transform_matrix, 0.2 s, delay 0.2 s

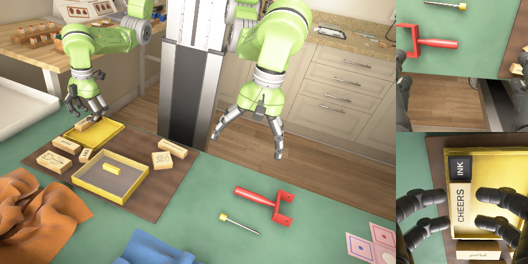R 347 -212 45, 0 -2 -100, 9 100 -2, 29, tips 18 -23 130, 18 22 131, -18 23 131, -18 -22 131. L 447 307 208, 0 0 -100, 0 -100 0, 126, tips 18 74 147, 18 -74 147, -18 -74 147, -18 74 147. Base. Camera 927 287 553, -79 -16 -59, -29 95 14
right matrix: -0.996 0.091 0.005 0.347 0.091 0.996 -0.023 -0.212 -0.007 -0.022 -1.000 0.045; gripper: 0.029; thumb: 0.018 -0.023 0.130; index: 0.018 0.022 0.131; middle: -0.018 0.023 0.131; ring: -0.018 -0.022 0.131
left matrix: 1.000 0.000 0.000 0.447 0.000 -1.000 -0.001 0.307 0.000 0.001 -1.000 0.208; gripper: 0.126; thumb: 0.018 0.074 0.147; index: 0.018 -0.074 0.147; middle: -0.018 -0.074 0.147; ring: -0.018 0.074 0.147
base: 0.000 0.000 0.000

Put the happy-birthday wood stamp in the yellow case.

right matrix: -0.954 -0.299 0.007 0.347 -0.299 0.954 -0.018 -0.130 -0.001 -0.019 -1.000 0.071; thumb: 0.018 -0.022 0.130; index: 0.018 0.023 0.131
